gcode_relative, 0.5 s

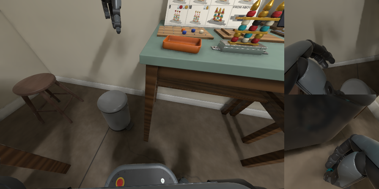R 113 -273 27, 0 0 -100, 82 57 0, 7, tips 17 35 124, 24 58 125, 6 60 125, -13 41 59. L 601 80 883, 1 0 -100, -98 -21 -1, 63, tips 16 -7 123, 27 -86 125, 6 -86 124, -13 -40 66. Base. Head -2 46. Camera 130 -3 968, 69 -3 -72, -4 -100 0

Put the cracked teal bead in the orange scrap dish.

T1 G91 G1 X-0.2 Y0.6 Z6.7 A0.0 B0.0 C0.0 S0.0
T1 M100 (thumb) -1.5 -0.3 0.3
T1 M100 (ring) -0.1 -0.1 1.0
T2 G91 G1 X0.0 Y0.0 Z0.0 A0.0 B0.0 C0.0 S62.4
